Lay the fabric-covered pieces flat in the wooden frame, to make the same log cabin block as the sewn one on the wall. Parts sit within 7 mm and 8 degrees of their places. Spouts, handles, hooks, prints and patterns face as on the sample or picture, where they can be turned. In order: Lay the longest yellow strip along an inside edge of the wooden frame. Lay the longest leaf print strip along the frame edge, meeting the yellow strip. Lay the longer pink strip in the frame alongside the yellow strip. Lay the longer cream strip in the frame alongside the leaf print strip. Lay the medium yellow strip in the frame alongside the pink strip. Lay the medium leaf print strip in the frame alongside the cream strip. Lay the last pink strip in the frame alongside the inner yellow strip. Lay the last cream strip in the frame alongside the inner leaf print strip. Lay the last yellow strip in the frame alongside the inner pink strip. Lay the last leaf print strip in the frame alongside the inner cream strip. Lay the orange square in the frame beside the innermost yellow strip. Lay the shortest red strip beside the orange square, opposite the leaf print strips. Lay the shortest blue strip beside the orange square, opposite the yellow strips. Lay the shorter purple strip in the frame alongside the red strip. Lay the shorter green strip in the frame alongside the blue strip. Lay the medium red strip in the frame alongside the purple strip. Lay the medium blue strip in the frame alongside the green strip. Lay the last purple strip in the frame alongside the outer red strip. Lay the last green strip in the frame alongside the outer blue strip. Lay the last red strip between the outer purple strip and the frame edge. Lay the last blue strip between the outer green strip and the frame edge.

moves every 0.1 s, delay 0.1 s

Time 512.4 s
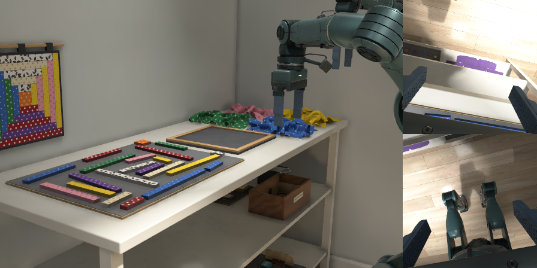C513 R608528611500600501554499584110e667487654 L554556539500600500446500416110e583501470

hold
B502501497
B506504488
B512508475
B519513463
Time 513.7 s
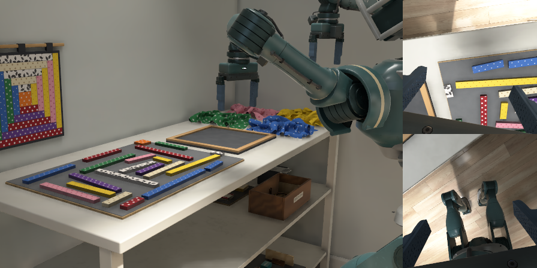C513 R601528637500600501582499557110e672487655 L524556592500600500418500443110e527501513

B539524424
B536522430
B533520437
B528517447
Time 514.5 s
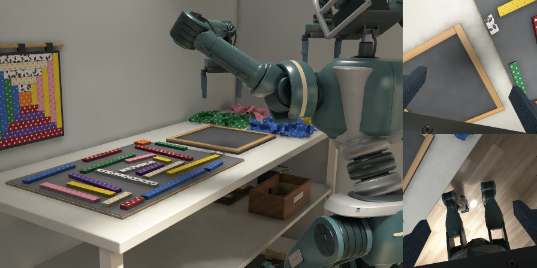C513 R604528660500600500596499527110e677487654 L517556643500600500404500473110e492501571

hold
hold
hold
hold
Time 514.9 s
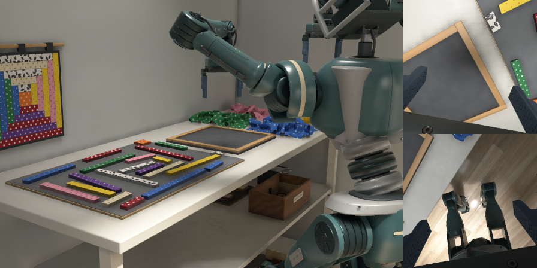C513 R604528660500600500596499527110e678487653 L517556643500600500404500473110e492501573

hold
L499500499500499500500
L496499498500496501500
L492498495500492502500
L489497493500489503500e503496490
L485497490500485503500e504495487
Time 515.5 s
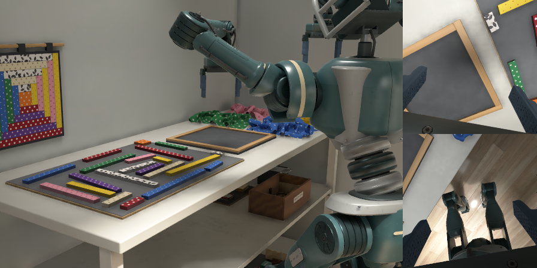C513 R604528661500600500596499527110e678487653 L515556642498600500406498466110e492501570

L482496488501482504500e504495484
L479496485501478504500e504497481
L478496482501475504500e504498479
L476496480502473504500e505499477
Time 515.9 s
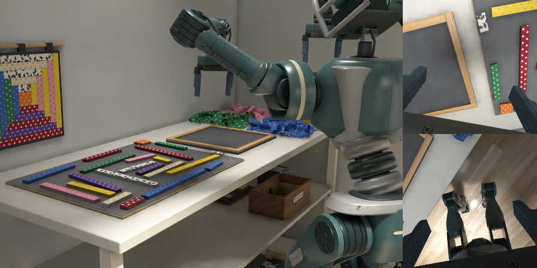C513 R604527660500600500596499527110e678486654 L508555638494600500416495445110e493499565

L475496477502470505500e505500475
L475497474502468504500e506502473
L475498472503467503500e506504472
L476500471504466502500
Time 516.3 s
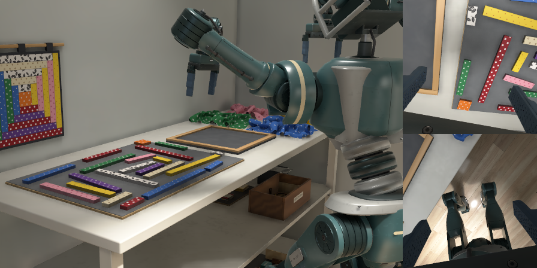C513 R604528661500600500596500527110e678487654 L497553629488599499447493416110e494500554

L478502470504465502500
L480504470503464501500e506511473
L483506471503465500500e506512474
L485509472504466499500e505516475
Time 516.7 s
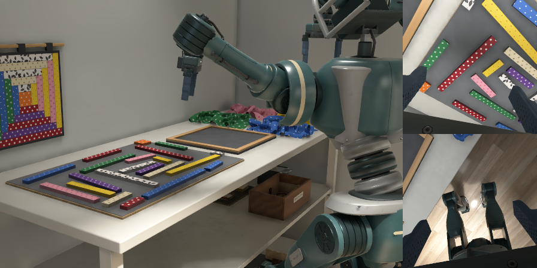C513 R604528661500600500596500527110e678487654 L487554615487599499501499400110e496505540

L488511473504467499500e504517476
L490513475503468498500e503519479
L493514478503470497500e503519481
L495514481503473497500e502520484
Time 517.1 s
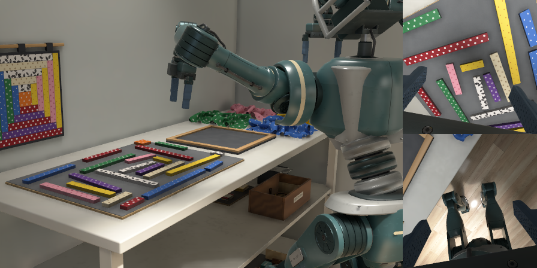C513 R604527660500600500596500527110e678486654 L482558606490599499541503409110e498511532

L497514484502475497500e502518486
L499514487501478496500e501518488
L500513489501481497500e500518492
L500512491501484497500e500516493
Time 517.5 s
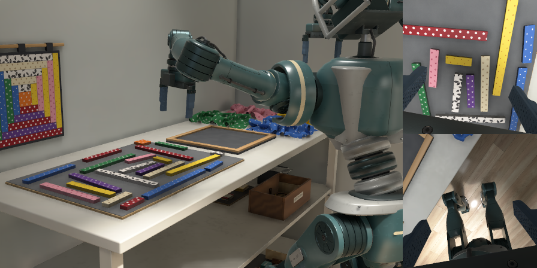C513 R604528661500600500596499527110e678487654 L481565598496600499573502432110e498521525

L501510493501486497500e501513493
L501508495501489498500e501509496
L501506497500492499500e500507497
L500504498500495499500e500505498
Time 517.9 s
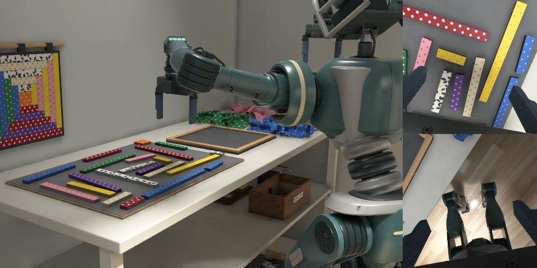C513 R604527661500600500596499527110e678487654 L481569596499600500584501446110e498524523

hold
L500500500
hold
hold
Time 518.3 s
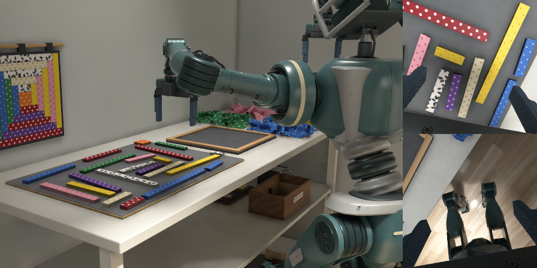C513 R604528661500600500596499527110e678487654 L481570595500600500586500449110e498526523

L506502498500502500460
L513506496500503500460
L522510494500505500460
L528513492500506500460
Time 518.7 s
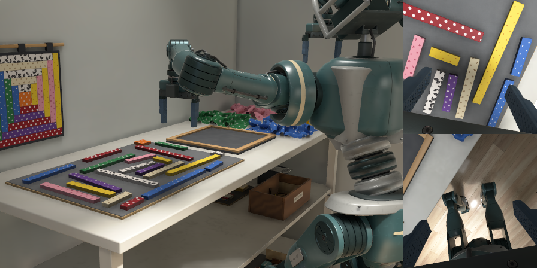C513 R604527661500600500596499527110e678487653 L486572594500600500584500446089e501525520

L528512492500506500460
L522510493500505500460
L512505496500503500460
L504502499500501500467
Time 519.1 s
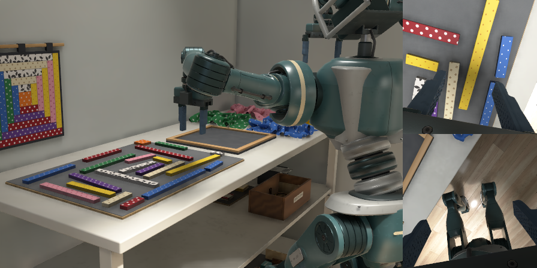C513 R604528661500600500596499527110e678487653 L494576591500600500580500440058e504525516

hold
L500500500
hold
L500502500
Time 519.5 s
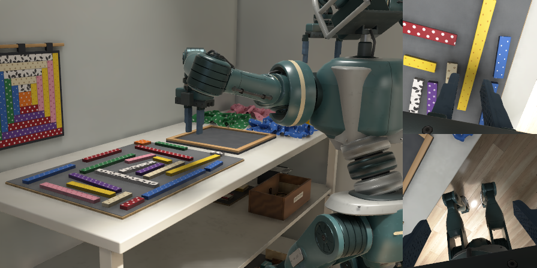C513 R604528661500600500596499527110e678487653 L495576591500600500580500440029e505525516

L500507499
L501514498
L501520498
L501528497
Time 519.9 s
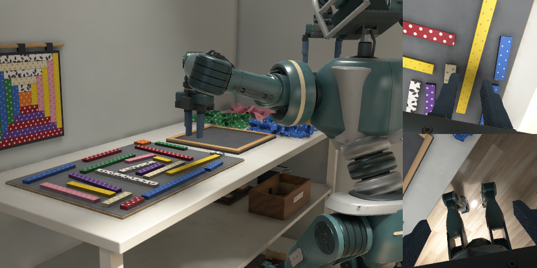C513 R604528661500600500596499527110e678487653 L495580590500600500580500440029e505525516

L501534497500501500500
L502535497
L502531497e498502501
L501524498500500501500e497503502
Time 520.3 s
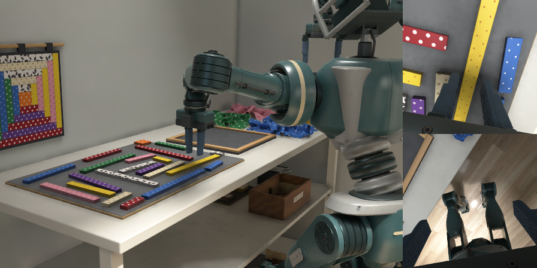C513 R604527661500600500596499527110e678487653 L496595589500600500579500439029e505524516

L500516499
L500509500
hold
L500501500
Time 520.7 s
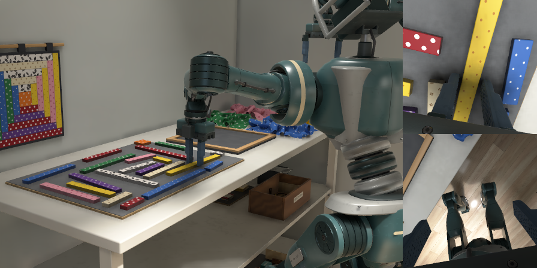C513 R604528661500600500596499527110e678487653 L496600588499600500579501439029e505525516

L500500500
L500500500500500500487
hold
hold
hold
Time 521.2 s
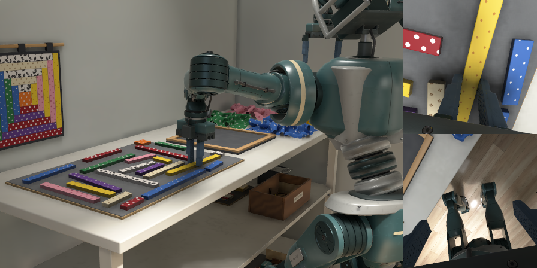C513 R604528661500600500596499527110e678487654 L496600588499600500579501439021e505525516

hold
L500500500500500500495
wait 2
L500491500
L501483502500499500500
L505476511500494500500
L509474522500489500500
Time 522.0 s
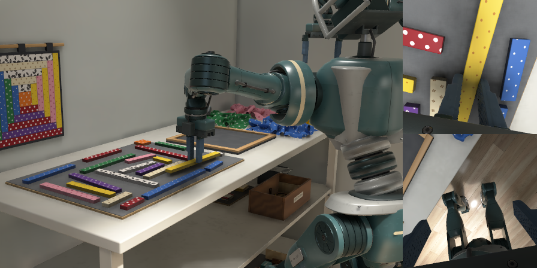C513 R604527660500600500596499527110e678487653 L496595589499600500580501440021e504525516

L514480534500484500500
L517490542500481499500
L519497547500480499500
L519500548500479499500
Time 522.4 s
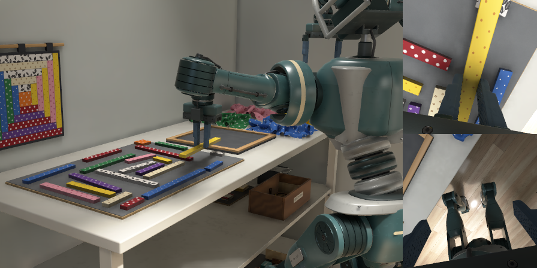C513 R604527660500600500596499527110e678487653 L502588601499600500591501458021e495527527

L519500548500479500500
L519500547501479500500
L519500547501479500500
L519500548501479500500e489530566
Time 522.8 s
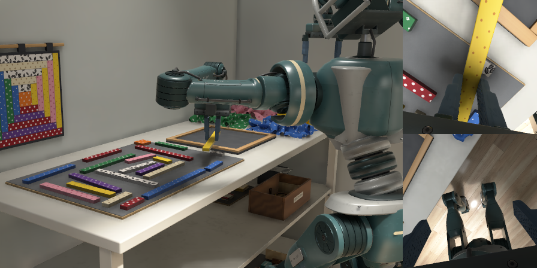C513 R604528661500600500596499527110e678487653 L511588623500600499599500490021e480544559

L519500548500480500500
L519499548500480500500
L519500548501480500500
L520500548501480500500e510510555
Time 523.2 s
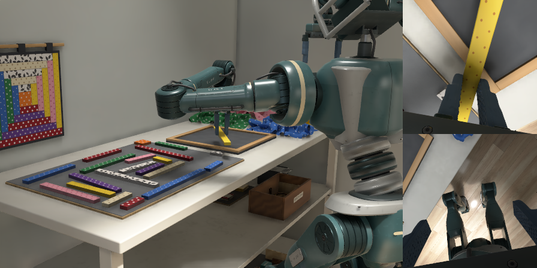C513 R604528661501600500596499527110e678487653 L519588640500600499599501515021e480551579

L520500547501480499500e512498550
L520500547500479500500e514491548
L519500548500479500500e516489545
L519500548501480500500e518489542
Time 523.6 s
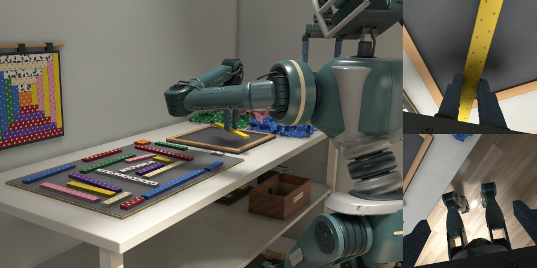C513 R604527660501600500596499527110e678486654 L528588660500600499590501543021e486552600

L519500548501480500500e521492540
L519500548501480500500
L519500547501480500500
L518500544501481500500
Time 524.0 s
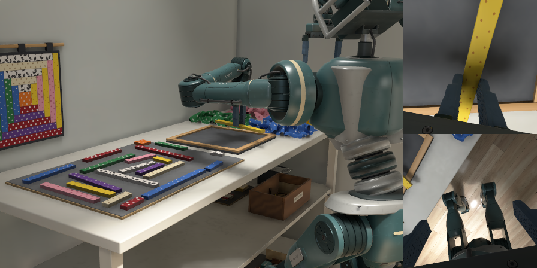C513 R604528661501600500596499527110e678486653 L538588682499600499572501570021e499548622

L514500536501485499500
L510500527500489499500
L505500514500494500500
L502500505
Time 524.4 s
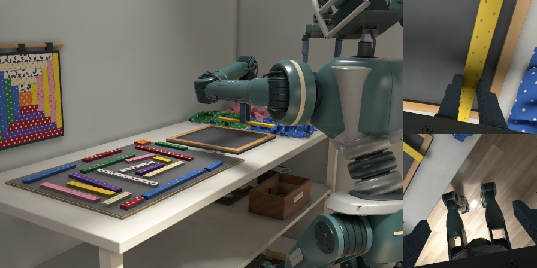C513 R604528661501600500596499527110e678486653 L543588694500600499557501582021e507547630

L500500500501500500500
L500500500
hold
L497502503
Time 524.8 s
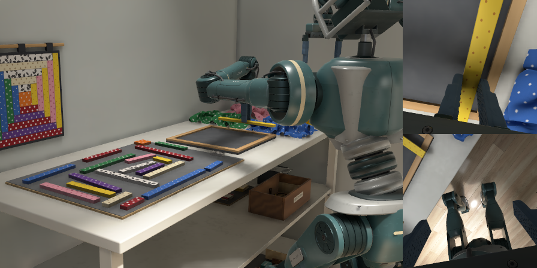C513 R604528660500600500596499527110e678486654 L544588696499600500556500583021e508547631

L494505507
L490510513
L487513517500499500500
L485515519
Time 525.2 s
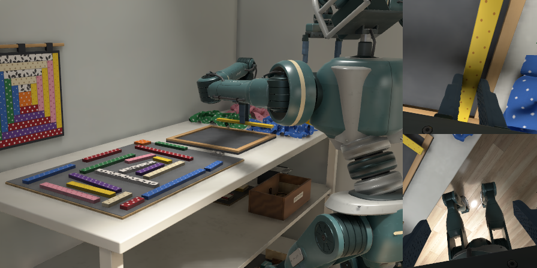C513 R604528660500600500596499527110e678486654 L541591699500600500556501583021e510548632

L486514518500499500500
L490512513
L494510508
L497509503
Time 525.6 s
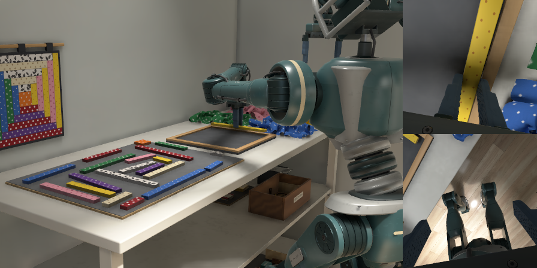C513 R604528661500600500596499527110e678486654 L537596706500600499555501584021e513549635

L499510501
L499508503
L499504505
L498502506
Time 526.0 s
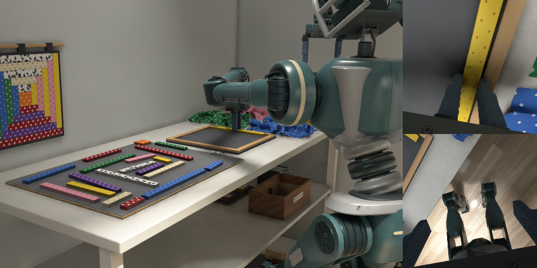C513 R604527660500600500596499527110e678486654 L536600707500600499555501584021e514550635

L499502505
hold
L499502501500500500510
L499502501500500500505
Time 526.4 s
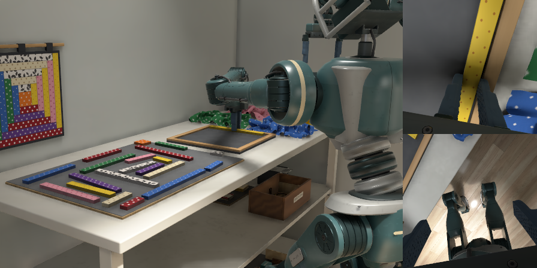C513 R604527660500600500596499527110e678486654 L535600709500600500555501584021e516550636

hold
hold
L500502499
hold
hold
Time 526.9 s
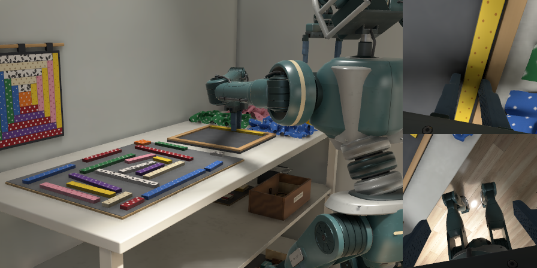C513 R604528660500600500596499527110e678486654 L535600709500600500555500584026e516550636

L500494499499500500504
L499484497
L496470492
L492463483
L484469469
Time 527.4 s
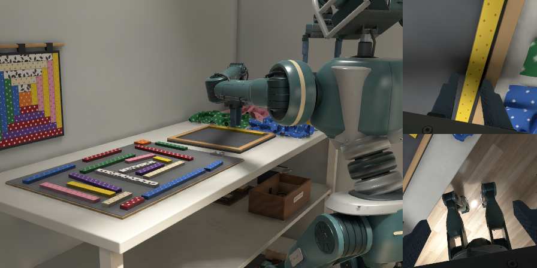C513 R604528661500600500596499527110e678486654 L534591707500600499555501584030e513546634

L478481456
L474492449
L474498447
L474501447
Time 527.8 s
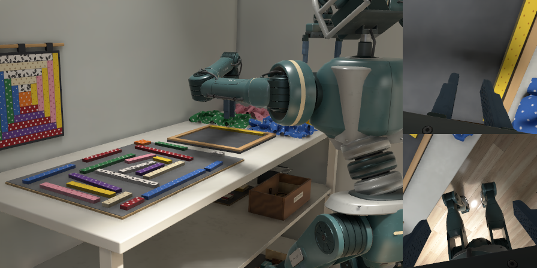C513 R604528661500600500596499527110e678487654 L526584692500600500555500584030e500545623

L474501447
L474501447499501500500
L474500448
L474501448
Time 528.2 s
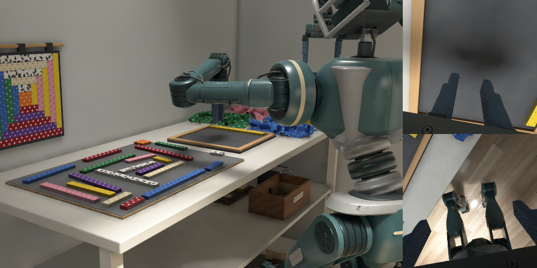C513 R604528661500600500596500527110e678487654 L513584668500600500555500583030e484547598

L474501448
L474501448500500501500
L474500448
L474500448
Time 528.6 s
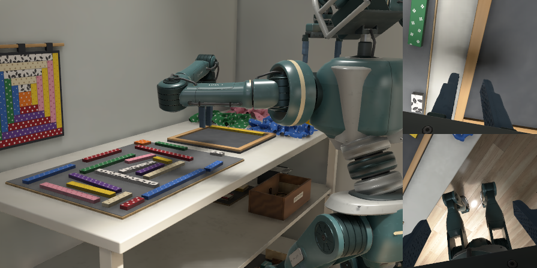C513 R604528661500600500596500527110e678487654 L503584650499600500555500583030e480546580

L474500448
L474500448
L474500449
L474500449
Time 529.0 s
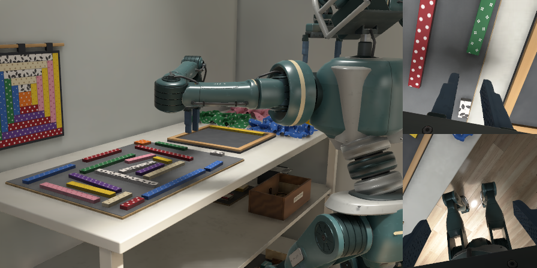C513 R604528661500600500596500527110e678487654 L491584629499600500555500583030e481541555

L474500449e522491450
L474500448
L474500449
L474500449
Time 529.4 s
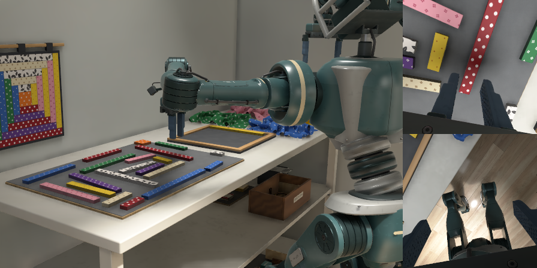C513 R604527660500600500596499527110e678486654 L479584608500600500556500583030e489537533

L474500449
L474500449500501501500e527497471
L474500449e525501475
L474500449
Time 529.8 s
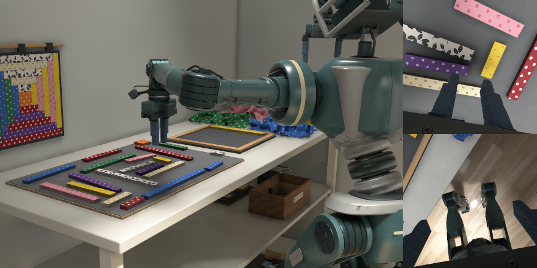C513 R604528661500600500596499527110e678487654 L466584584499600500556500583030e503535516

L473500449
L474500450
L475500452
L480500461e508502494
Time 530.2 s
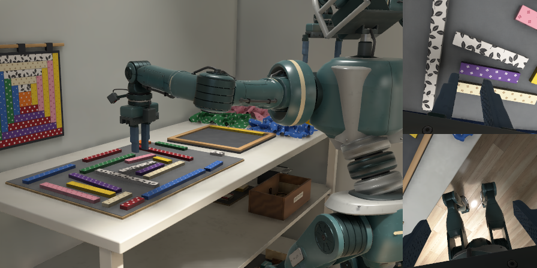C513 R604528661500600500596499527110e678486654 L456584566499600500556500583030e509534511

L485500471
L492500485
hold
hold
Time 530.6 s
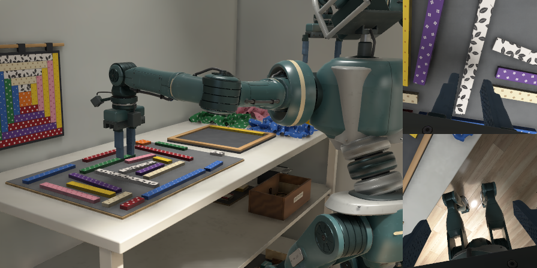C513 R604527660500600500596499527110e678487653 L449584553499600500556500583030e511534509

hold
L500504501
L500509502
L500517503499500500500
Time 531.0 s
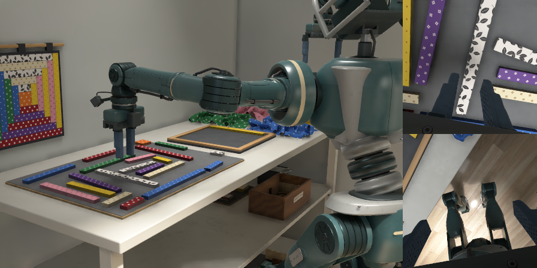C513 R604527661500600500596499527110e678487653 L449585553499600500556501583030e511534509

L500523503
L500526503
L500525502e496508502
L500520502
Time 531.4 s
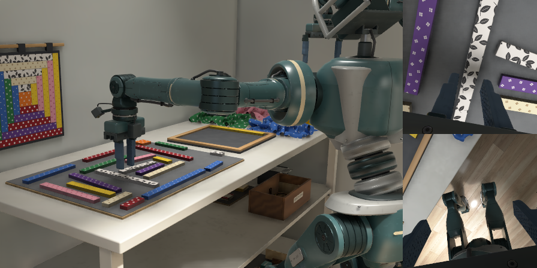C513 R604528661500600500596499527110e678487653 L449594554499600499556501583030e510535509

L500513501
L500506500
hold
hold
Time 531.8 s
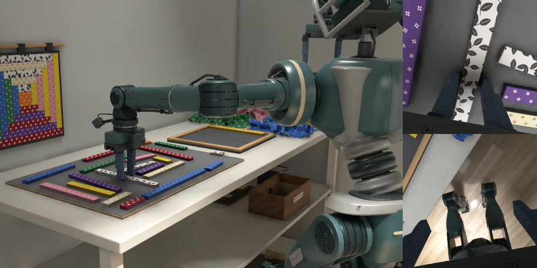C513 R604528661500600500596499527110e678487654 L450600554499600499556502583030e510537509

L500500500500500499487
hold
hold
hold
